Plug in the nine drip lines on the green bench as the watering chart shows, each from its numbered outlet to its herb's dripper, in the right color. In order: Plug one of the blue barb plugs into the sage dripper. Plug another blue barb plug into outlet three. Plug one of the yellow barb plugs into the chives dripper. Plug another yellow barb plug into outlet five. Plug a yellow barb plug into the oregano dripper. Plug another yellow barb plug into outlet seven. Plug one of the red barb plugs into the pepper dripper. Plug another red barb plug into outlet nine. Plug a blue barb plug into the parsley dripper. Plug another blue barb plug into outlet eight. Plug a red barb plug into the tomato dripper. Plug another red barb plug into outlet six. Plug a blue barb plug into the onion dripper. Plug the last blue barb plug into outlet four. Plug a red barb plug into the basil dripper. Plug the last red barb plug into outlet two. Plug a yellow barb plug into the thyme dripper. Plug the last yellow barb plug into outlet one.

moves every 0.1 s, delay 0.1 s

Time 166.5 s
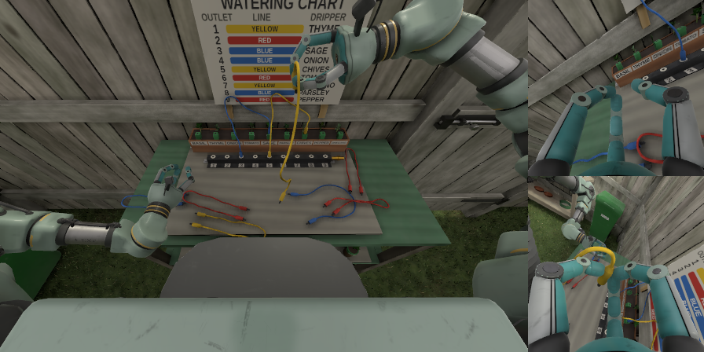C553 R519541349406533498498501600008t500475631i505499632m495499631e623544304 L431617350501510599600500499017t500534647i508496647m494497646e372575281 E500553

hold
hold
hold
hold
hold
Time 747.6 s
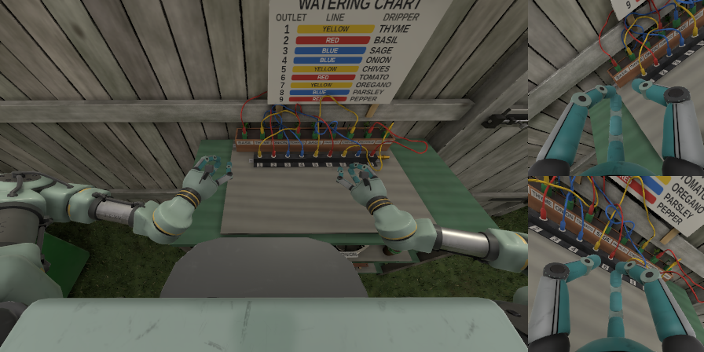C553 R580618349491522597600500509017t500466647i508504647m494504646e642578262 L468608350530520593595500470018t500534646i508496647m494496646e383576299 E500553

hold
hold
hold
hold
hold
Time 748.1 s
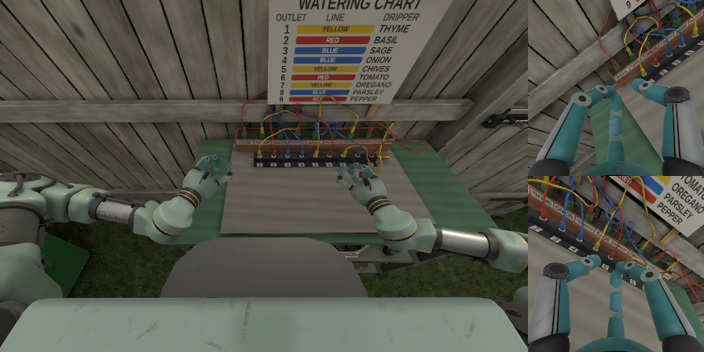C553 R580618349491522597600500509017t500466647i508504647m494504646e642578262 L468608350530520593595500470018t500534646i508496647m494496646e384576299 E500553

done
